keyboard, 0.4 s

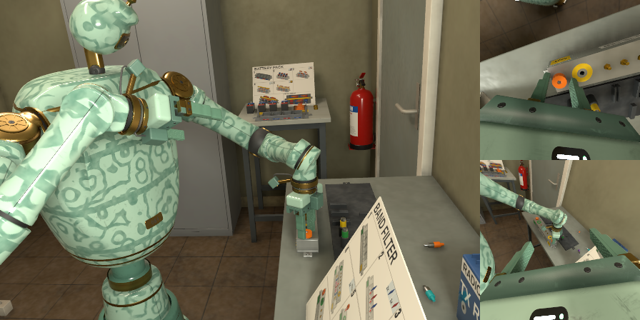R -104 192 757, 70 36 62, 71 -43 -56, 110. L 124 559 954, 0 100 0, 63 0 78, 38. Camera 1469, -3 34 94, 100 10 0

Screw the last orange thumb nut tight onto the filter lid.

L> x38
